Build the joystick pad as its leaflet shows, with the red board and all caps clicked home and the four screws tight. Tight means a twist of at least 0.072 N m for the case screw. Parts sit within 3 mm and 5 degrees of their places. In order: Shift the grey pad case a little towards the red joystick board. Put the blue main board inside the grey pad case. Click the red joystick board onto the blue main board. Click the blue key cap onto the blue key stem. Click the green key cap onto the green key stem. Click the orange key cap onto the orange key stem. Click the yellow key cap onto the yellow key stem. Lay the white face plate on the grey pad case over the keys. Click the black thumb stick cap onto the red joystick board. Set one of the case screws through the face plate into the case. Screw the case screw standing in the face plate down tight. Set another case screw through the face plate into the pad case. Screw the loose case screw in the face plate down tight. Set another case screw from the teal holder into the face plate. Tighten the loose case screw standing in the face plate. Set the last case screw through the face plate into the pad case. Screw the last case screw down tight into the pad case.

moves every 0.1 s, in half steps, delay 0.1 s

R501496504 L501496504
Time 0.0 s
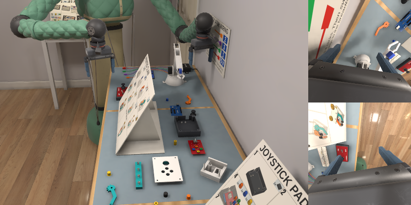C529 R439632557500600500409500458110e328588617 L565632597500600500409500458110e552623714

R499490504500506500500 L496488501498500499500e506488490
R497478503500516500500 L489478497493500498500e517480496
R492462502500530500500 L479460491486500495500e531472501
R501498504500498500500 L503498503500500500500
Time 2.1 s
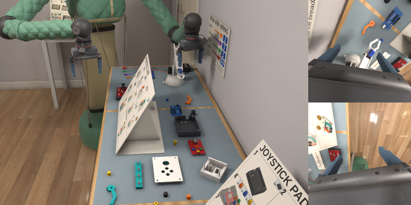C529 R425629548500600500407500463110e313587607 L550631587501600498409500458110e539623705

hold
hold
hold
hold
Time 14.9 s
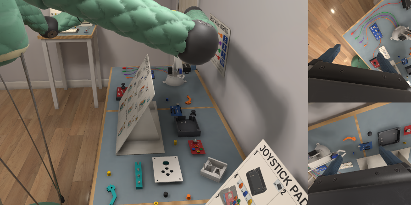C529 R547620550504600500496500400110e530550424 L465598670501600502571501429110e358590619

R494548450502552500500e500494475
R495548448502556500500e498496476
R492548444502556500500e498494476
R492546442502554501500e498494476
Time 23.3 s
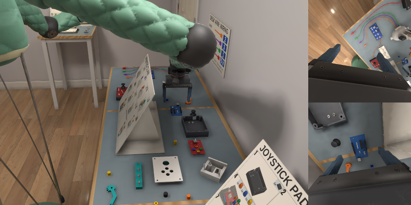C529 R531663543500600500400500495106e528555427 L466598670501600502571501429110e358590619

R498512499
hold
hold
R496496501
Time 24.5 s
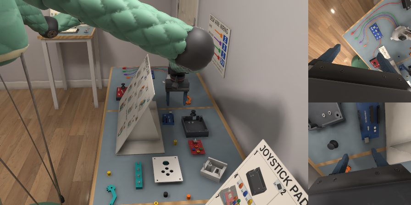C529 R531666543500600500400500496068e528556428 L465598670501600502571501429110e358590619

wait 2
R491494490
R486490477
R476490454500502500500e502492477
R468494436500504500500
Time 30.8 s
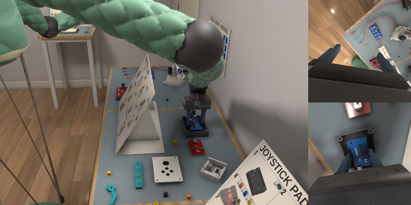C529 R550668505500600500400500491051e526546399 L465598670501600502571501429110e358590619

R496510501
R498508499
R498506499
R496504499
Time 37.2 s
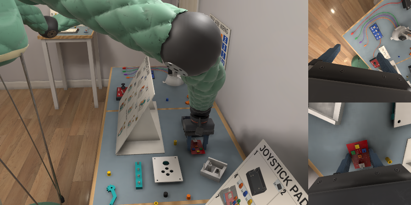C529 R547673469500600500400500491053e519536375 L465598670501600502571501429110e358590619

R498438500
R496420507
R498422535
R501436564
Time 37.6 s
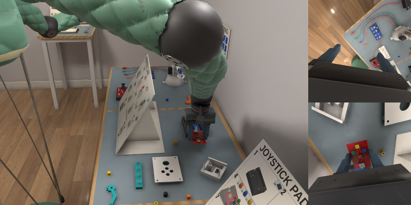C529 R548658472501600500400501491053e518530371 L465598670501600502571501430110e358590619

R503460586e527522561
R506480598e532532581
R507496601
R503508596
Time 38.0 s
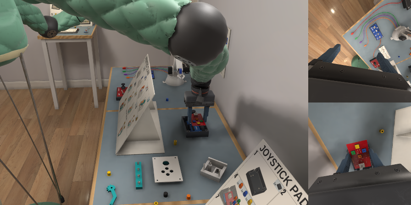C529 R549654492500600500400500491053e524535385 L466598671501600501571501429110e358590619

R500526574
R499540548
R497540521
R497532505
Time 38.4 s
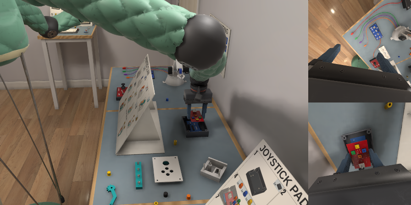C529 R550662504500600499400500491053e526543396 L466598670501600502571501429110e358590619

R498520500
R496510501
hold
R498498499
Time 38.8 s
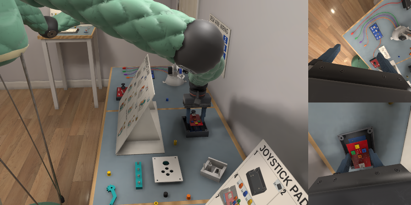C529 R550665505500600500400500491053e526545398 L465598670501600502571501429110e358590619

hold
hold
hold
hold
R498496499
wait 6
R498502499
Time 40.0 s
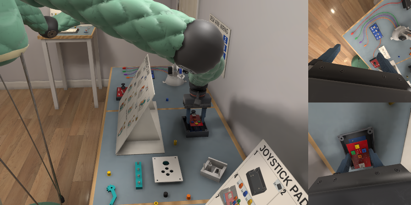C529 R550665504500600500400500491053e526545397 L465598670501600502571501429110e358590619

R496510499
R496512499
R498510499
R498508499
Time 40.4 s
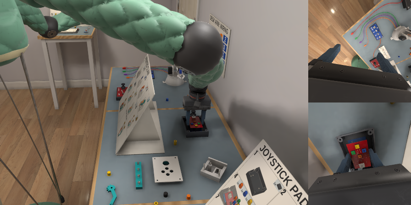C529 R550668504500600500400500491053e526546398 L465598670501600502571501429110e358590619

R496506501
R496504501
R498506500
R498506500
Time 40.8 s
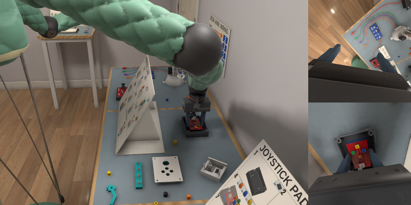C529 R550670504500600500400500491053e525547399 L465598670501600502571501429110e358590619

R498508499
R498512499
R498516499
R498520499
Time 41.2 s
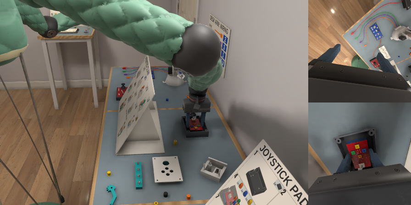C529 R550671504500600500400500491053e525548399 L465598670501600502571500429110e358590619

R498520499
hold
hold
R498514499
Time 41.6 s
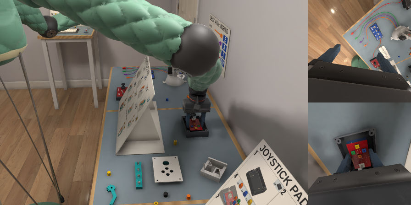C529 R550671504500600500400500491053e525548400 L465598670501600502571500429110e359590619

R498508499e504504517
R496504499
R496500499
R496498499
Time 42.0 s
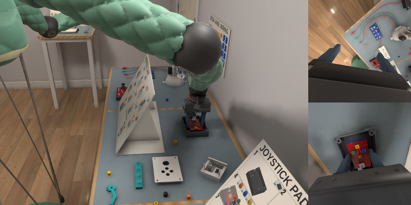C529 R550671504500600500400500491053e526547400 L466598670501600501571501429110e358590619

hold
R496498499500500500500
hold
R496498499500500500510
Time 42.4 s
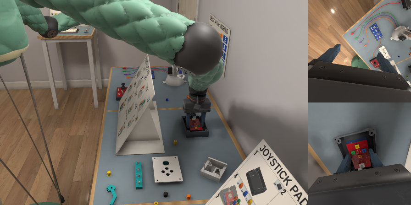C529 R550671504500600500400500491053e526547399 L465598670501600502571501429110e358590619

R496498499500500500509
hold
hold
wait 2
R498480500
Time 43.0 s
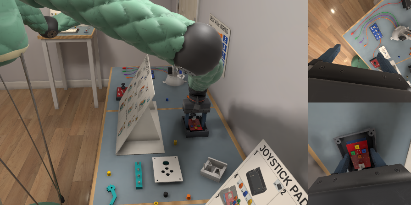C529 R549671504500600500400500491062e526547399 L465598670501600502571501429110e358590619

R498462500500498500500
R494438508500494500500
R488424519500486498500
R477434547498468499500
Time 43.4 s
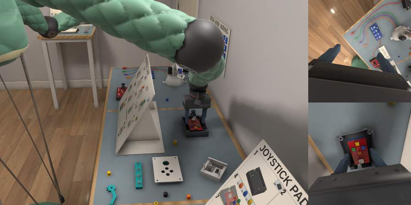C529 R549661505500600500401500488062e527542397 L465598670501600502571501429110e358590619

R464458573498448499500
R460476588497440497500
R461490586497440495500e516516589
R460494586497438497500
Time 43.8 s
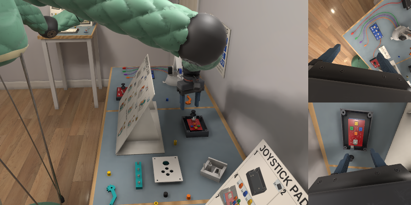C529 R542654522503600499413502451062e530543410 L465598670501600501571501429110e358590619

R458494587497438497500
R459496582497440497500
R459496584497440497500
R460496586497438497500
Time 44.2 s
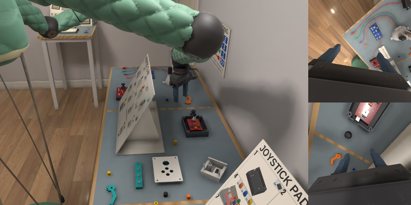C529 R534654540506600498445502416062e532546428 L465598670501600502571501429110e358590619

R458498589497438497500
R460502588499440496500e496508602
R460510586499440496500
R466524570499450496500
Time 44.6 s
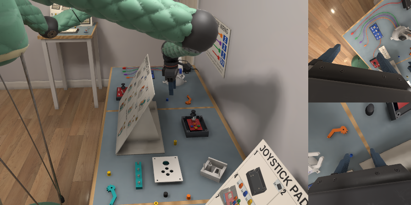C529 R524655563509600500496501400062e531547447 L465598670501600502571501429110e358590619

R474536552500462498500
R484538527500480498500
R493534506
R500522498500500500500
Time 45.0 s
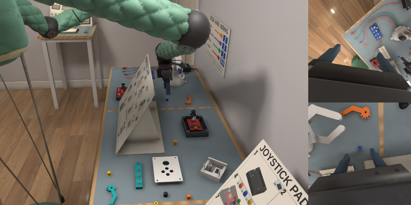C529 R521663570510599501514500401062e529552456 L465598670501600501571500429110e358590619

R500510498
R496504499
R496500499
hold
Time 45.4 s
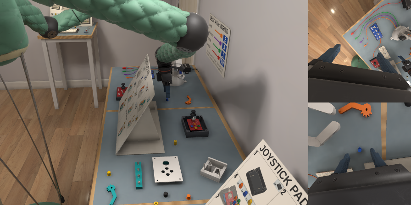C529 R521666570510600501513500401062e528553456 L465598670501600502571501429110e358590619

R498496500
R498498500500500500465
R498510499
R498524499
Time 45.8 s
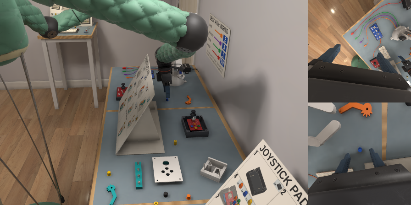C529 R521667570510600501513500401036e528553457 L465598670501600502571501429110e358590619

R498530499
R500526500
R500518498
R498508499
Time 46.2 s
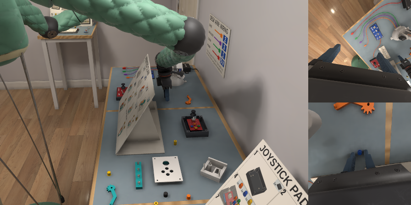C529 R521673570510600501513500401027e526556458 L465598670501600501571501429110e358590619

hold
hold
R498498499
hold
hold
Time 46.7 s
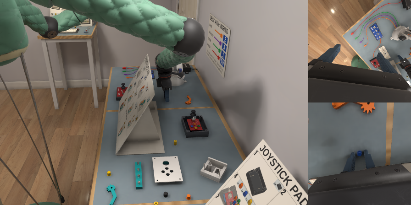C529 R521674570510600501513500401027e526557458 L465598670501600501571501429110e358590619

hold
R498496499500500500473
hold
hold
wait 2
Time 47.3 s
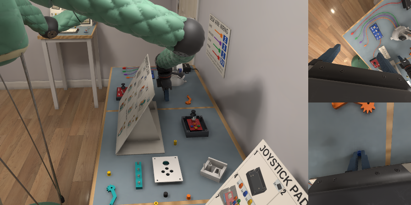C529 R521674570510600501513500401011e526557458 L465598670501600501571501429110e358590619

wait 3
R498480500
R498460499
R500434498
R504418493500496500500
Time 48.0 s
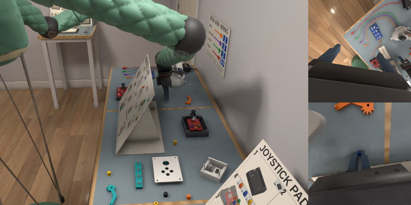C529 R521668570510600501513500401011e528553456 L465598670501600501571500429110e358590619

R525420475500486500500
R546436452500474500500
R562462435500466500500
R568484425500466500500
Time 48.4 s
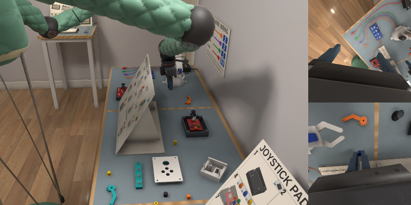C529 R530653560510599503531500405011e533543443 L465598670501600501571500429110e358590619

R556496416500482500500
R541498406e505480435
R525498399500510500500e501482430
R515496395498520500500
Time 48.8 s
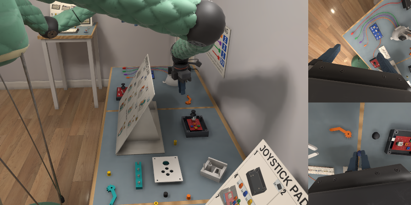C529 R540652543509599504538501407011e534538425 L466598670501600502571501429110e358590619

R511496394498524500500
R511496394500522500500
R511500396500520500500
R513506396498520500500
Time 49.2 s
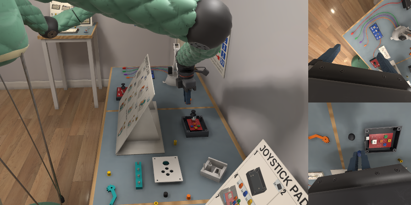C529 R543652520510599503521501402011e531534405 L465598670501600502571501429110e358590619

R510516409498518500500
R508524424500516498500
R502530458
R499534486500502500500
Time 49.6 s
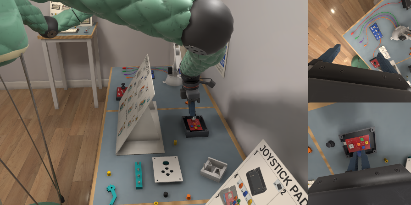C529 R546658501510599501509500400011e528534394 L465598670501600502571501430110e358590619

R498522500
R498512500
R498502500
R496498499
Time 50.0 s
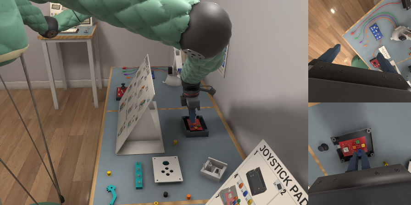C529 R546662501510600501509500400011e528536396 L466598670501600501571501429110e358590619

hold
hold
R498496500
hold
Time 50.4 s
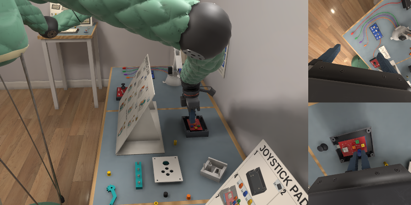C529 R546662501510600501509500400011e528536395 L465598670501600502571501429110e358590619

R499496502
hold
hold
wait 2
R496498501
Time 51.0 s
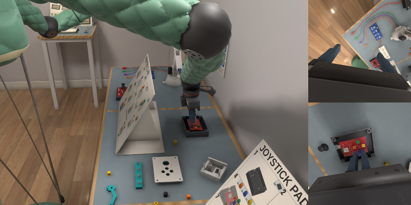C529 R546662501510600501509500400011e528536396 L465598670501600502571501429110e358590619

hold
R498496500
hold
hold
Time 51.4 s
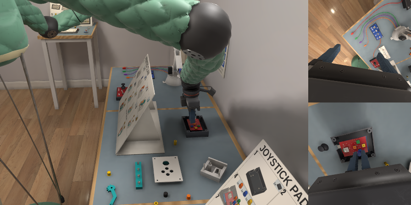C529 R546662501510600501509500400011e528536396 L465598670501600502571501429110e358590619

hold
hold
R496496499
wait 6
R498502499
R497508497e505506521
R496512499
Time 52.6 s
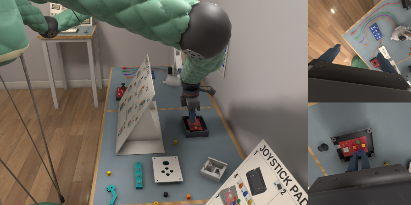C529 R546663501510600501509500400011e528536396 L465598670501600502571501429110e358590619

R498510500
R497510497
R497508497
R496506499
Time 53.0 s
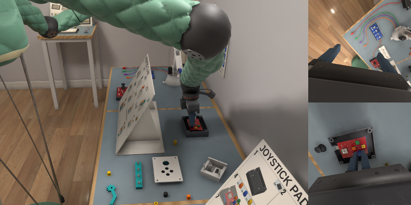C529 R546666501510600501509500400011e528537397 L465598670501600502571501429110e358590619

R498506500
R498508500502500493500
R498510499505500488500
R498512499
